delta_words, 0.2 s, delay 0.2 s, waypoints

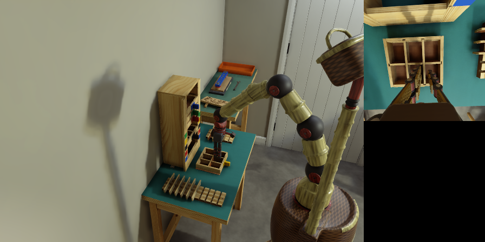R 185 1212 1411, -1 100 0, 38 1 92, 19. Base. Camera 1268, -2 56 82, 100 3 0

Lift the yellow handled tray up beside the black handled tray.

R right 22 up 10 away 21 tipaway 5 tipleft 12 B500500500
